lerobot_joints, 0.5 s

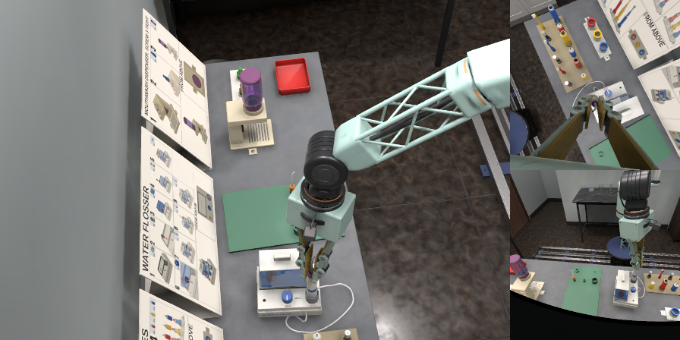R joints 5 55 74 14 47 -71, 1014 -34 190, 11 17 -98, 83 -56 0, 14. Torso joints 216. Camera 1123 667 1546, 0 -59 -81, -99 9 -6
{"j1.pos": 5.5, "j2.pos": 54.9, "j3.pos": 73.9, "j4.pos": 14.1, "j5.pos": 46.9, "j6.pos": -71.0, "grip.pos": 8, "t1.pos": 215.8}

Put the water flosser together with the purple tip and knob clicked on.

{"j1.pos": 5.4, "j2.pos": 54.8, "j3.pos": 74.2, "j4.pos": 14.1, "j5.pos": 46.6, "j6.pos": -71.0, "grip.pos": 17, "t1.pos": 215.9}
